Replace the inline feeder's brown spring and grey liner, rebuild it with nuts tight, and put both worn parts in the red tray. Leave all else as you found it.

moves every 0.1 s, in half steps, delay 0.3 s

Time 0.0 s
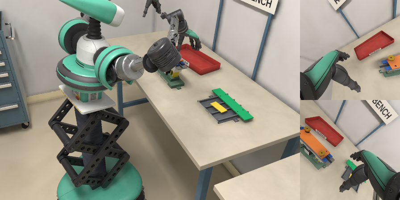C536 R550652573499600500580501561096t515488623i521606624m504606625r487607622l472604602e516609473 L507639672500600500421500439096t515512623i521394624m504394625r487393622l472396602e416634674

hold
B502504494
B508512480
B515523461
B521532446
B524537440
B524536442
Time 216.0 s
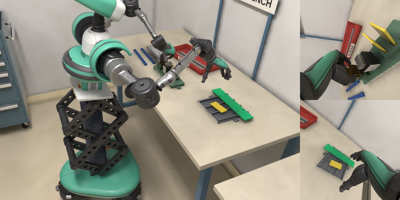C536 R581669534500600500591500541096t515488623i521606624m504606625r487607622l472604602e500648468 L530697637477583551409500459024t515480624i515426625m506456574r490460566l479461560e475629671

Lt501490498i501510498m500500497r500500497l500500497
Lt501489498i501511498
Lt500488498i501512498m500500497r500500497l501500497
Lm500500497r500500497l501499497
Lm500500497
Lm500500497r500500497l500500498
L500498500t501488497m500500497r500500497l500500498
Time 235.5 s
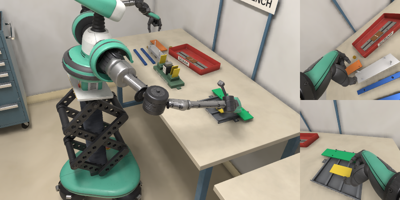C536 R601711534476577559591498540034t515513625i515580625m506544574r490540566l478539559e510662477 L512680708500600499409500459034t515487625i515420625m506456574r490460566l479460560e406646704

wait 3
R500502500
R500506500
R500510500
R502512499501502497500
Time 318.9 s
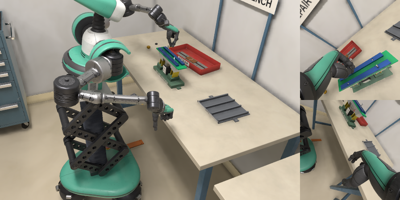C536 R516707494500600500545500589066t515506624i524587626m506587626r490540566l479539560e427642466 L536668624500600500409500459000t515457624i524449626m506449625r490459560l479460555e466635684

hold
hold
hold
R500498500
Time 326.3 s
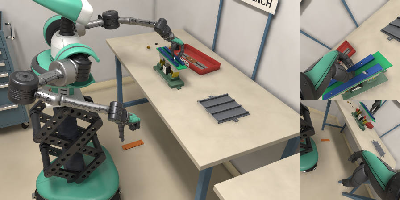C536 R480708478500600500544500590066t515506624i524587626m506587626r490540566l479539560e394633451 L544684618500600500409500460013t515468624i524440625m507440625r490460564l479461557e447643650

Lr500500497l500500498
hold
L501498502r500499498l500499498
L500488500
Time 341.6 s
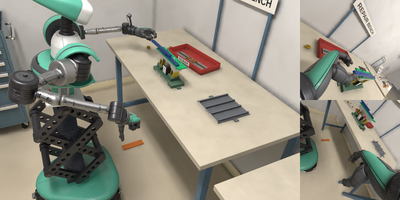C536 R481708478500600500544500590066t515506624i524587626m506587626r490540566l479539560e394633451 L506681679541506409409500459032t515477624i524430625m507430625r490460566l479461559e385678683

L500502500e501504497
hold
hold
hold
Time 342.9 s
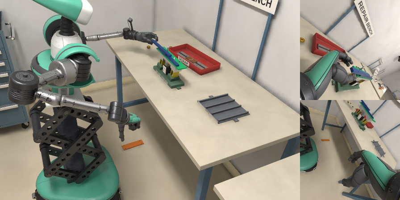C536 R481708478500600500544500590066t515506624i524587626m506587626r490540566l479539560e394633451 L509683671541500409409500459032t515477624i524430625m507430625r490460566l479461559e387687678

L512498470
L513500472
L512500474
L508500482
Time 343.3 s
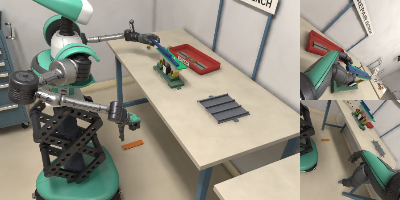C536 R481708478500600500544500590066t515506624i524587626m506587626r490540566l479539560e394633451 L511683665541499409409500459032t515477624i524430625m507430625r490460566l479461559e389689677

L503500490
L500500496
hold
hold
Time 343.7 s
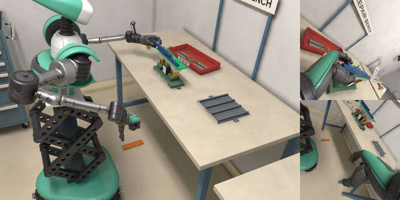C536 R481708478500600500544500590066t515506624i524587626m506587626r490540566l479539560e394633451 L514683660541499409409500459032t515477624i524430625m507430625r490460566l479461559e390690676

hold
Lt500495500i500505500m500505500
hold
Li500506500m500505500
Lt500496500i500506500m500505500
Lt500496500i500506500m500505500
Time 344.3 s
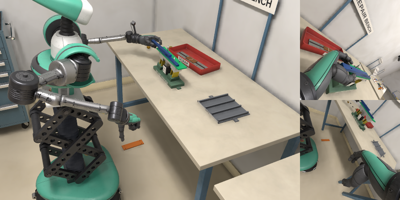C536 R481708478500600500544500590066t515506624i524587626m506587626r490540566l479539560e394633451 L514683659541499409409500459030t515476624i524430626m507431625r490460566l479461559e390690676

Li500506500m500505500
Lt499496500i500506500m500506500
Lt499500500i500502500m500501500
Lt501484495i498507497m499507496r500500499l500500499
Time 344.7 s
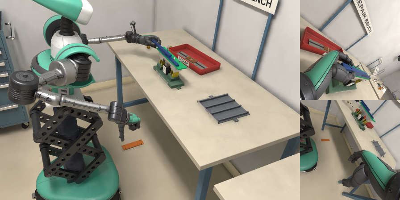C536 R481708478500600500544500590066t515506624i524587626m506587626r490540566l479539560e394633451 L514683659541499409409500459017t516470624i524438626m507438626r490460566l479461559e390690676

Lt503469487i497513494m499513493r500500497l500500497
Lt505459479i496519491m499518490
Lt505462480m499518490r500500497
Lt505462480i497520491m498519490r500500497l501499498
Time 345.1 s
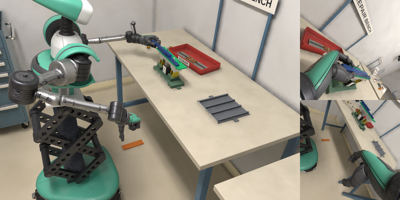C536 R481708478500600500544500590066t515506624i524587626m506587626r490540566l479539560e394633451 L514683659541499409409500459013t515469625i524442626m506441625r490460566l479461559e390690676

Ll501499498
L500500500t502471487i498509496m499520490r500500497l501499498
Lt498486494i495503499m506519491r500499497l500500498
Lt496488495i495505498m506520490l500500498
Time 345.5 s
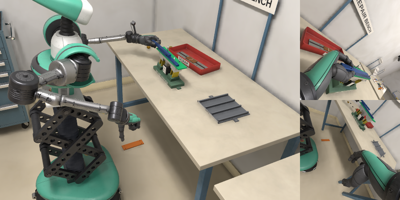C536 R481708478500600500544500590066t515506624i524587626m506587626r490540566l479539560e394633451 L514683659542499409409500458006t517464623i523447623m506439625r490460562l479460556e390690676

Lt497485493i496509496m505522488r500499497l500500498
Lt504480490i499501499l500499498
Lt506479490i500497501r500499498
Lt504479490i498506498m505525487l500499499
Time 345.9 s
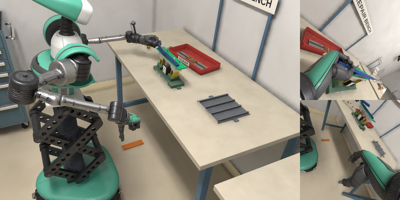C536 R480708478500600500544500590066t515506624i524587626m506587626r490540566l479539560e394633451 L514683659541499409409500459001t515459621i523451622m508434628r490459559l479460553e390690676

L500504500503500501500t503476488i497513495m506527485r499498499
L499504498504496499500t503473485i497513494m504531483
L497500499504492494500t505472485i497509495m498529485
L497500497505492492500t505478490i499505497m498525488
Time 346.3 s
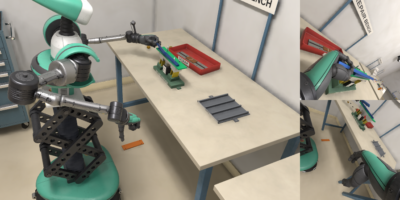C536 R480708478500600500544500590066t515506624i524587626m506587626r490540566l479539560e394633451 L514682659542499409409500458000t517456621i523450622m500436627r490459556l478458551e390690676

L497500497505492492500t510475488i501505497m498528486
L497500497504490492500t509471485i500507496m497530484
L499500498504490492500t508477490i500501500m494526487
L499500496505492492500t508478490i499502499
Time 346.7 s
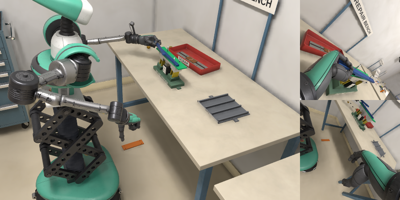C536 R480708478500600500544500590066t515506624i524587626m506587626r490540566l479539560e394633451 L514683659545500411411504455000t511459622i520454621m508433629r490457556l478458551e388691675

L499500496505492492500
L499498496504490492500
L499500496504490492500
L499500496504492492500t510474487i500504498m493529485
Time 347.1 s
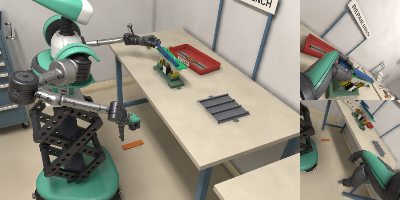C536 R480708478500600500544500590066t515506624i524587626m506587626r490540566l479539560e394633451 L513683659551501414414511450000t513460622i522455621m512433628r490457556l478458551e386694673

L499502496505492492500t511470484i499505497m493531483
L499502496505490492500t511467481i498507496m494532481
L499502496504490492500t508474487i499504498m498528485
L499502496504492492500t509475487i500505498
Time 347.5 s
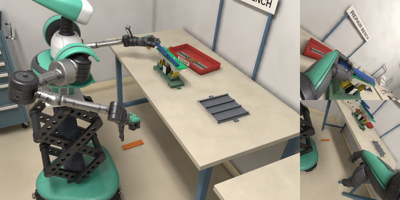C536 R480708478500600500544500590066t515506624i524587626m506587626r490540566l479539560e394633451 L513683658556500417418517445000t513459622i521455621m510433629r490457556l478458551e385697671

L499506496504494494500t512471484i500506497m499530483
L501502497502496495500t510468481i498509495m498532482
hold
L502502499500498500500t510467481i498511494m500532482
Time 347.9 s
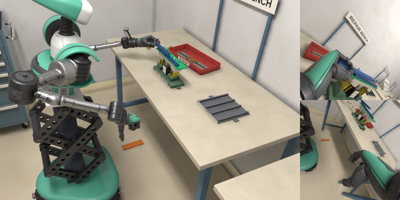C536 R480708478500600500544500590066t515506624i524587626m506587626r490540566l479539560e394633451 L513683658561500421423524441000t513459622i522455621m507434628r490457556l478458551e383701667

Lt511467481
L502502499
hold
hold
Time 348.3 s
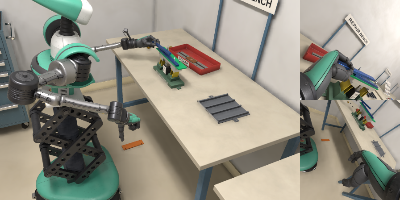C536 R480708478500600500544500590066t515506624i524587626m506587626r490540566l479539560e394633451 L513683657563499422425526439000t513459622i521454622m505434628r490457556l478458551e383702666

L500500500503500501500
L500498500505500502500
L502496499507500502500t510470484i498509496m500531483
L502496499507500502500t509477490i499506498m500527486
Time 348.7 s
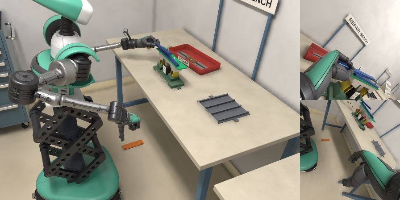C536 R480708478500600500544500590066t515506624i524587626m506587626r490540566l479539560e394633451 L513683657563499422425526439000t514459622i522454622m505435628r490457556l478458551e383702666

L500496500507500502500i499505498
L500496500506500504500
L500498500505500502500t508476489
L502498499
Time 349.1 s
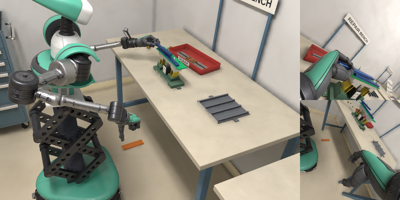C536 R480708478500600500544500590066t515506624i524587626m506587626r490540566l479539560e394633451 L513683657563503422425528440000t515459622i522454622m506435628r490457556l478458551e383700668

hold
hold
hold
Lt504487495i499502499m498514494
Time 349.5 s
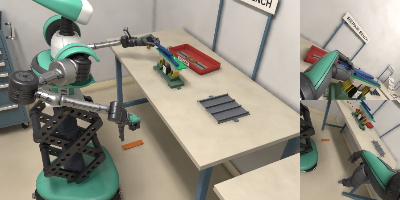C536 R480708478500600500544500590066t515506624i524587626m506587626r490540566l479539560e394633451 L513683657563506422424528441001t515460623i522455622m508435628r490457556l478458551e383698670

Lt500499500i500501500m500501500
Lt500501500i500499500m500499500
Lt501502500i500498500m501499500
Lt501502500i500497500m500499499
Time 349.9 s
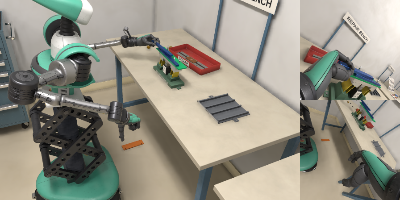C536 R480708478500600500544500590066t515506624i524587626m506587626r490540566l479539560e394633451 L513682657563506422424528441001t514460623i522455622m507435628r490457556l478458551e383698670

Lt502503500i501496500m500499499
Lt502509500i502484502m500497497r500501504l501502502
Lt501514501i503475503m499493497l500501503
Lt500513501i502472502m499493496r500502507l501502506
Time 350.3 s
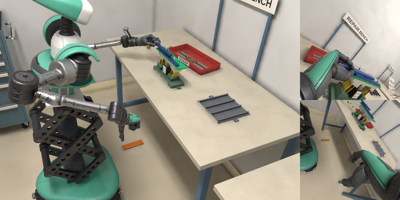C536 R481708478500600500544500590066t515506624i524587626m506587626r490540566l479539560e394633451 L513682657563506422424528441006t513462623i522453622m507431629r490457556l478458551e383698670

Lt500508501i499487501m499498499l500500504
Li498498501m500503500r500500503l500500502
Lr500500502l500500502
Lr500500502
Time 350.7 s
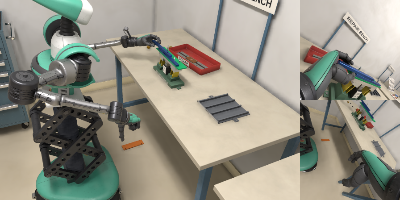C536 R481708478500600500544500590066t515506624i524587626m506587626r490540566l479539560e394633451 L513683657563506422424528441033t515475624i525429625m507424625r490459560l478460554e383698670

Li500501500
Lr500500502l501500501
hold
hold
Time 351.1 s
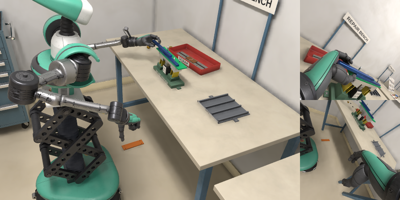C536 R481708478500600500544500590066t515506624i524587626m506587626r490540566l479539560e394633451 L513683657563506422424528441036t515478624i523427626m506427625r490459565l478460558e383698670

Ll500501501
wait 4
L500498500498502505500
L500498500493504511500e495468527
L501500502487506517500
L503500503484506521500
L504500505483508523500
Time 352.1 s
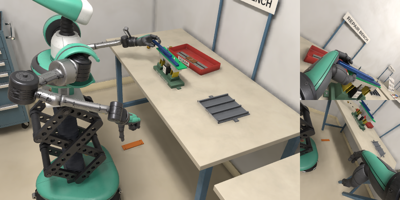C536 R481708478500600500544500590066t515506624i524587626m506587626r490540566l479539560e394633451 L513683657562507422424527441036t515478624i523427626m506427625r490460566l478461560e383698670

L504500505483508523500
L504502505484508525500
L503500503484508525500
L501500504482508526500
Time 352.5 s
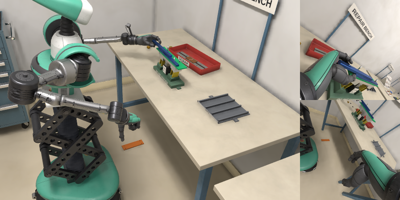C536 R480708478500600500544500590066t515506624i524587626m506587626r490540566l479539560e394633451 L514682658558506419418510443036t515478624i523427626m506427625r490460566l478461560e383688678

L501500504481508524500
L502500506483508523500
L504500505483508523500
L504502505484508525500
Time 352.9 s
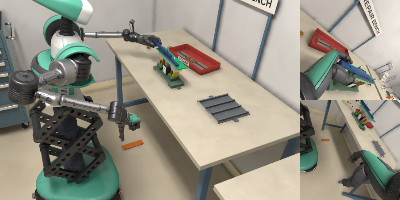C536 R481708478500600500544500590066t515506624i524587626m506587626r490540566l479539560e394633451 L514683658552505415416489448036t515478624i523427626m506427625r490460566l478461560e384679683

L503502503484508525500e516474509
L503500501484506525500
L503498501486504526500
L501500502486504526500
